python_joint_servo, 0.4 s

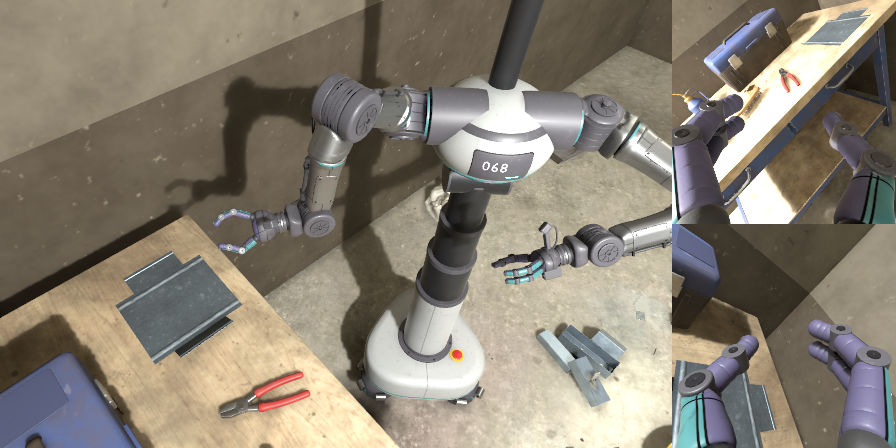R joints 134 24 -28 122 35 81 43, 283 -503 282, 33 -94 2, -66 -22 72, 30, tips 0 -21 96, 8 20 96, -8 20 96. L joints 79 55 78 128 45 -1 -98, 293 2 235, 24 -95 -20, -82 -9 -56, 48, tips 0 30 97, 8 -29 97, -8 -29 97. Torso joints 429. Camera 809 -272 945, -65 -3 -76, -6 100 1
right.servo_j([2.342, 0.414, -0.488, 2.123, 0.613, 1.418, 0.759])
right.gripper.move(0.030)
right.move_thumb(0.000, -0.021, 0.096)
right.move_index(0.008, 0.020, 0.096)
right.move_middle(-0.008, 0.020, 0.096)
left.servo_j([1.382, 0.962, 1.360, 2.233, 0.788, -0.013, -1.714])
left.gripper.move(0.048)
left.move_thumb(0.000, 0.030, 0.097)
left.move_index(0.008, -0.029, 0.097)
left.move_middle(-0.008, -0.029, 0.097)
torso.move(0.429)

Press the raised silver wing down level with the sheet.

right.servo_j([2.474, 0.314, -0.399, 2.036, 0.967, 1.100, 0.346])
right.move_thumb(0.000, -0.021, 0.097)
left.servo_j([1.026, 0.857, 1.724, 2.238, 0.593, 0.194, -1.784])
left.gripper.move(0.049)
left.move_index(0.008, -0.030, 0.097)
left.move_middle(-0.008, -0.030, 0.097)
